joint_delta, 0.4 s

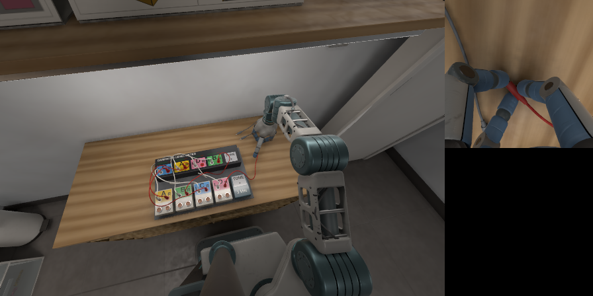R joints -41 -41 56 60 0 64 -152, 250 618 19, 0 1 -100, -58 -81 -1, 117, tips 0 -30 156, 10 0 159, 0 106 151, -15 0 159. Torso joints 521. Base. Head 78 60. Camera -46 228 696, 10 49 -87, 98 -21 0

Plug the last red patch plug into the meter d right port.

R498501504499499500500505t500495501i486500492m500500500r504500499
